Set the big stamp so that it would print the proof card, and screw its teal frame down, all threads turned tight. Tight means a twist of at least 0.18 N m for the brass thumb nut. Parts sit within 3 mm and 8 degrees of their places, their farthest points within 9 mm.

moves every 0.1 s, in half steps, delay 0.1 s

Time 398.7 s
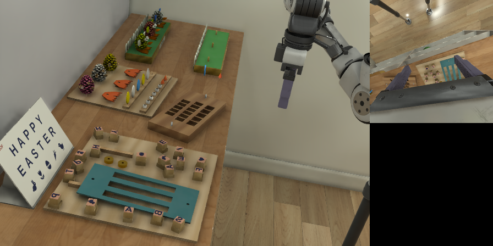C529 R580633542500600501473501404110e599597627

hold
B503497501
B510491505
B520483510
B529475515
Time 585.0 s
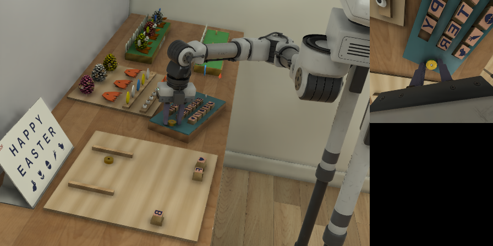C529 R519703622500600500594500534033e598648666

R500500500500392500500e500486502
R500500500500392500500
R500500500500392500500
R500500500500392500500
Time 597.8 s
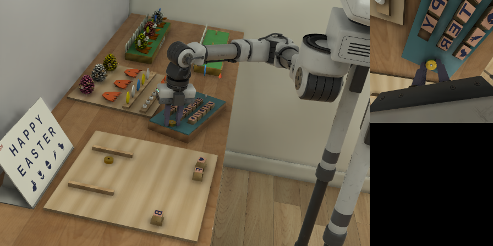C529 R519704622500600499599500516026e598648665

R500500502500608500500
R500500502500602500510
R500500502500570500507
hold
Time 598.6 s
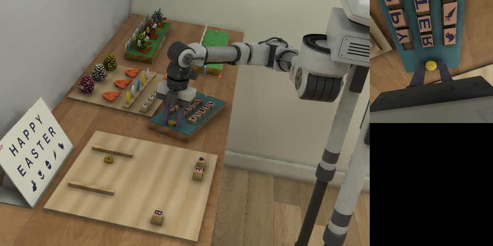C529 R519704622500600499596500474033e598652665

R500500500500394500500
R500500500500394500500
R500500500500394500500e498484502
R500500500500394500500
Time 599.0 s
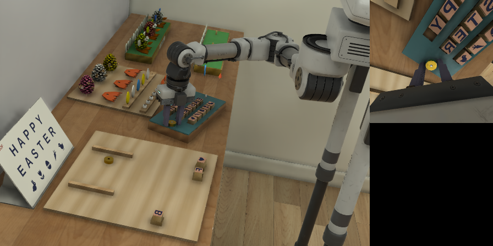C529 R519704622500600500586500551033e598647666

R500498500500394500500
R500498500500394500500
R500500500500394500500e502494502
R500500500500394500500
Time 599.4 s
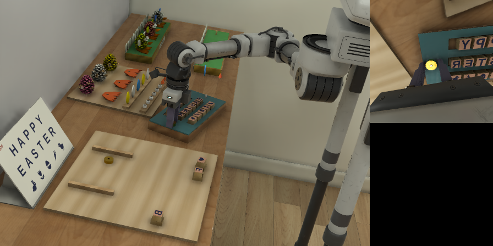C529 R519704622500600500524500597033e597643666

R500500498498394500500
R500500498500394500500
R500500500500394500500
R500500500500392500500
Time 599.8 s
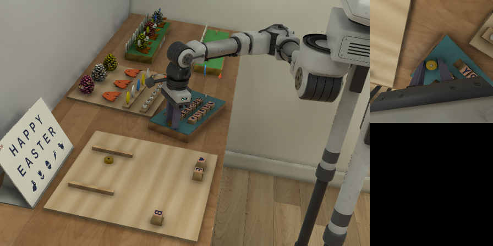C529 R519704622500600500447500585033e597641666

R500500500500394500500e502494502
R500500500500400500486
R500500500500432500500
R500500500500466500500
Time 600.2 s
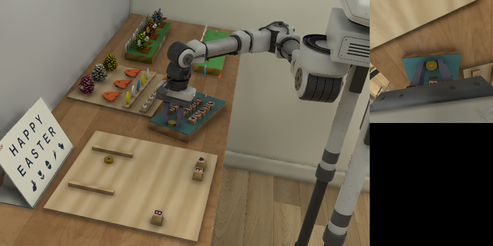C529 R519704622500600500403500525033e597638667

R500500500
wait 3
R500500500500500500492
hold
hold
R500500500500544500500
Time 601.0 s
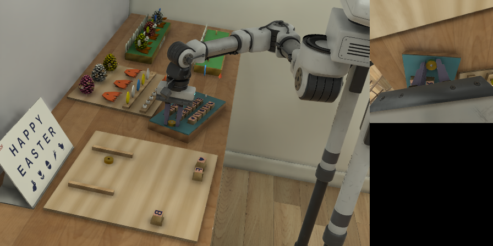C529 R519704622500600500401500517026e597638667

R500500502500590500500
R500500502500608500500e502514500
R500500500500610500500
R500500500500610500500
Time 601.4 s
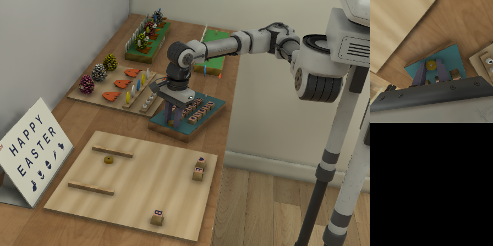C529 R519704622500600500431500572026e597639666

R500500500500604500500e502514500
R500500500500584500500
R500500500500562500500
R500500500500552500500
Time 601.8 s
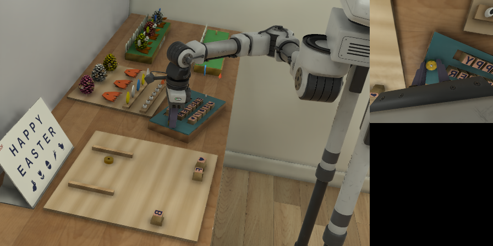C529 R519704622500600500494500600026e597642666

R500500500500548500500
R500500500500548500500
R500500500500550500500
R500500500500550500500e506514501
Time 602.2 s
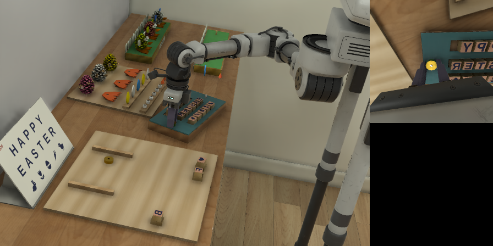C529 R519704622500600500530500595026e597643666

R500500500500548500500
R500500500500548500500
R500500500500550500500
R500500500500550500500
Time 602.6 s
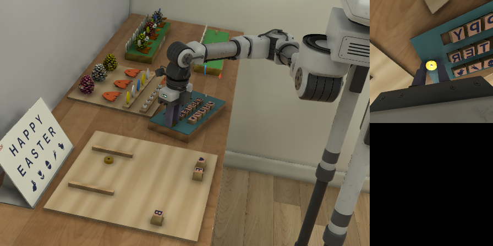C529 R519704622500600500563500578026e597645666

R500500500500548500500
R500500500500548500500
R500500500500548500500
R500500500500486500500
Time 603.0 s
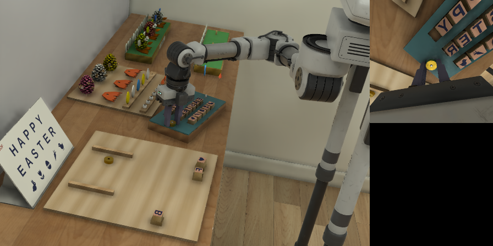C529 R519704622500600500586500550026e598646666

hold
hold
hold
hold
R500500500500512500500
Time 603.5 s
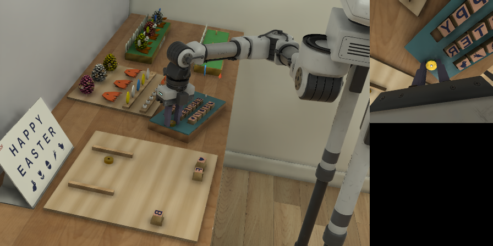C529 R519704622500600500581500559026e598646666

R500500500500522500500
R500500500500518500500
hold
R500500500500504500500
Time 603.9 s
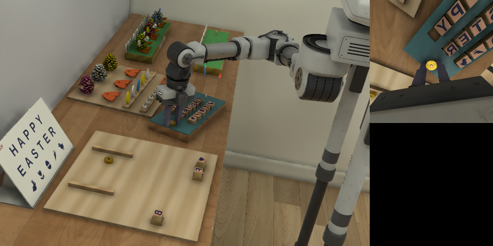C529 R519704622500600500586500552026e598646666

hold
R500500500500502500511
hold
hold
hold
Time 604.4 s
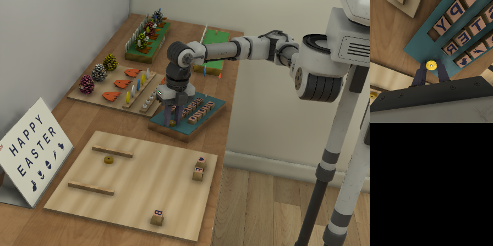C529 R519704622500600500586500551026e598646666

hold
hold
R500498500
R500486500
R498470498
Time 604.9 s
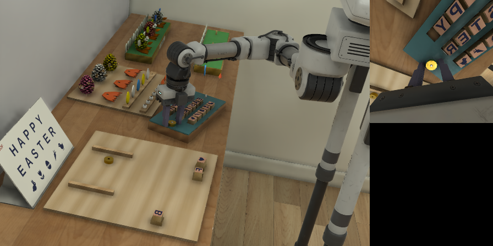C529 R519704622500600500586500550037e598646666

R489454488500492500500
R478446472500480500500
R456464446500460500500e430488488
R436490422500444500500
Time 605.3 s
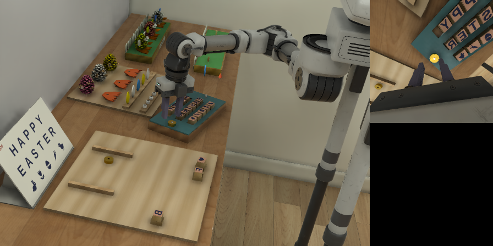C529 R516695619500600500583500556037e593641666

R426504410500436500500
R423506406500434500500
R422506404500432500500
R422506404500432500500
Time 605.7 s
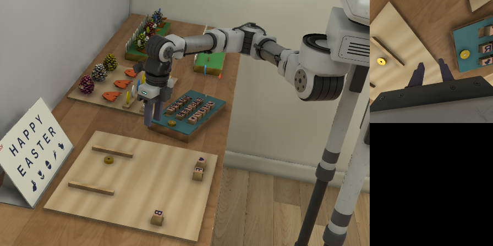C529 R501694601501600500549500587037e570640659

R423506406498432502500
R423506408498434502500
R432508418500442500500e421506429
R445510432500452500500
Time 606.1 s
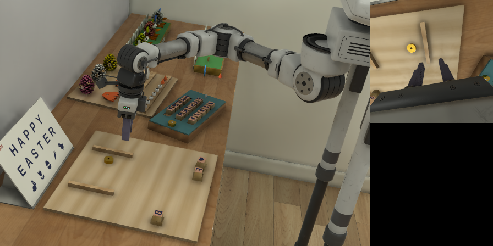C529 R484695580500600500500500600037e548639644

R467520458498470502500
R484524483498486502500
R495516497
hold
